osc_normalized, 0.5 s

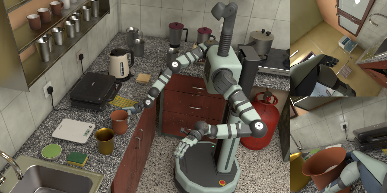R 662 216 72, 46 78 -43, 86 -51 1, 81, tips 12 -14 102, 18 82 106, 4 82 106, -10 81 103. L 357 618 208, 44 62 -65, -38 -53 -76, 81, tips 13 10 103, 18 -89 104, 3 -90 105, -11 -90 102. Camera 528 1511 1220, -1 -80 -60, -100 0 1

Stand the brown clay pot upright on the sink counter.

[0.000, -0.001, -0.024, -0.015, 0.000, 0.000, -0.70, 0.005, -0.054, 0.003, 0.001, 0.043, 0.004, 0.002, 0.026, 0.004, 0.000, 0.015, -0.002, -0.002, 0.001, 0.000, 0.000, 0.000, 0.000, -1.00, 0.000, 0.000, 0.000, 0.000, 0.000, 0.000, 0.000, 0.000, 0.000, 0.000, 0.000, 0.000]
